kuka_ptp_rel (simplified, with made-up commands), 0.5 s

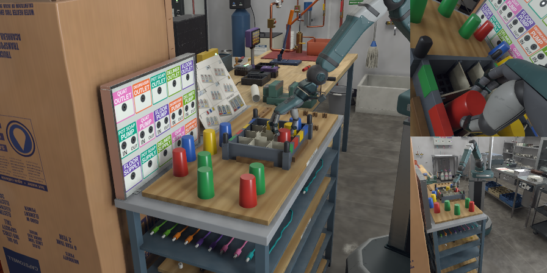R joints 37 33 109 -2 0, 535 -344 111, 4 -3 -100, 79 -61 5, 39, tips 15 18 124, 25 72 125, 7 73 126. Torso joints 704. Base. Camera 1746 520 689, -63 -68 -37, -72 70 -5

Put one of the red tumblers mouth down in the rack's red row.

GRIP(54.5)
SET_thumb({thumb_x -1.0, thumb_y -16.7, thumb_z 1.4})
SET_index({index_x 1.5, index_y 14.3, index_z 0.9})
SET_middle({middle_x 0.2, middle_y 14.4, middle_z 1.5})
